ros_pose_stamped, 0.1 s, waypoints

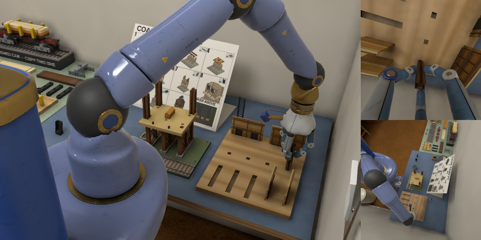R 485 -328 62, 1 0 -100, 97 -26 1, 15, tips 0 -16 146, 14 7 147, -13 7 146. Base. Camera -407 -372 733, 76 33 -56, 41 -91 1
pose: {position: {x: 0.4848, y: -0.3276, z: 0.0621}, orientation: {x: 0.792, y: 0.610, z: 0.003, w: 0.003}}
gripper: {position: 0.0147}
thumb: {thumb_x: 0.0000, thumb_y: -0.0159, thumb_z: 0.1463}
index: {index_x: 0.0138, index_y: 0.0075, index_z: 0.1466}
middle: {middle_x: -0.0127, middle_y: 0.0071, middle_z: 0.1462}
base: {forward: 0.0000, left: 0.0000, turn_left: 0.000}

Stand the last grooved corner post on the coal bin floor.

pose: {position: {x: 0.4847, y: -0.3275, z: 0.0733}, orientation: {x: 0.792, y: 0.610, z: 0.003, w: 0.002}}
gripper: {position: 0.0000}
thumb: {thumb_x: 0.0000, thumb_y: -0.0101, thumb_z: 0.1436}
index: {index_x: 0.0042, index_y: 0.0021, index_z: 0.1418}
middle: {middle_x: -0.0035, middle_y: 0.0026, middle_z: 0.1415}
base: {forward: -0.0003, left: 0.0000, turn_left: 0.000}
